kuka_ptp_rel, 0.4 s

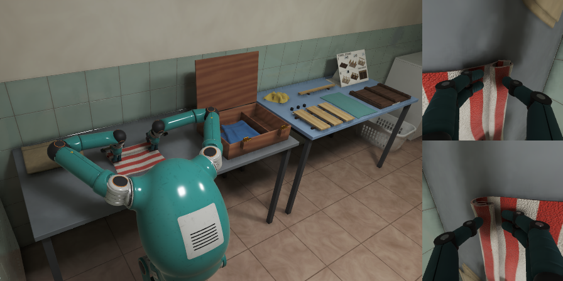R joints 127 66 -84 121 66 -80 -91, 566 -117 37, 55 -1 -84, -84 1 -55, 32, tips 0 -25 145, 12 24 147, -12 24 147. L joints 130 64 -87 121 -112 79 89, 562 105 36, 53 1 -85, 85 -1 53, 31, tips 0 25 145, 12 -23 146, -12 -23 146. Torso joints 296. Base. Camera -911 523 1153, 67 -49 -55, -55 -83 8

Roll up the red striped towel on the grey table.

R: PTP_REL {A1 1.34, A2 -1.82, A3 2.33, A4 -10.10, A5 16.83, A6 -2.60, A7 -11.03}
R: GRIP(33.1)
R: SET_thumb({thumb_x 0.0, thumb_y 1.3, thumb_z 0.0})
R: SET_index({index_x 0.0, index_y -1.3, index_z 0.0})
R: SET_middle({middle_x 0.0, middle_y -0.9, middle_z -0.1})
L: PTP_REL {A1 1.86, A2 -1.56, A3 1.18, A4 -9.81, A5 16.91, A6 1.64, A7 -11.04}
L: GRIP(32.3)
L: SET_thumb({thumb_x 0.0, thumb_y -1.3, thumb_z 0.1})
L: SET_middle({middle_x 0.0, middle_y 1.0, middle_z 0.1})
SET_torso({t1 -1.5})
